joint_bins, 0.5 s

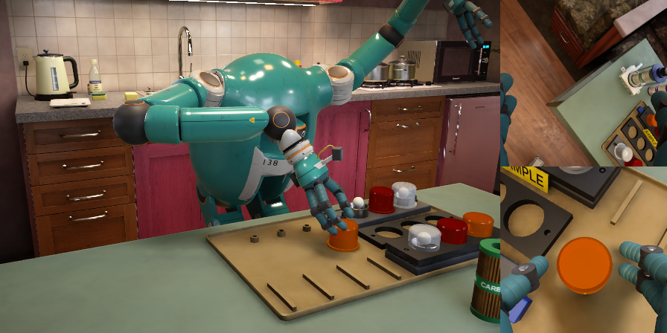R joints 85 74 -55 118 64 -59 127, 579 -152 62, 52 33 -78, 53 -85 0, 68, tips 0 -43 146, 12 42 147, -12 42 147. L joints 91 130 -22 101 -72 94 -26, 397 495 431, 60 19 -78, 65 -68 34, 126, tips 0 75 145, 12 -74 147, -12 -74 147. Torso joints 375. Base. Camera 1233 -755 418, -83 49 -27, 50 86 1

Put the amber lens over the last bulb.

122 125 126 126 120 132 129 107 128 132 128 128 124 128 128 124 128 128 128 128 128 128 128 128 255 128 128 128 128 128 128 128 128 128 128 128 128 128
